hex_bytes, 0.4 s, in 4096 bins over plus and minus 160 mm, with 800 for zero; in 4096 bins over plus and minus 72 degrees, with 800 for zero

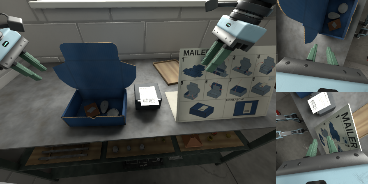R 224 176 304, -21 98 2, 12 1 99, 32. L -338 208 307, 19 94 27, 5 26 -96, 31. Base. Head 6 44. Camera 425, 0 70 72, 100 0 0

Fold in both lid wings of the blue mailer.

800800800800800800B4BA1870C8C07F580A829B8374B93883B800800
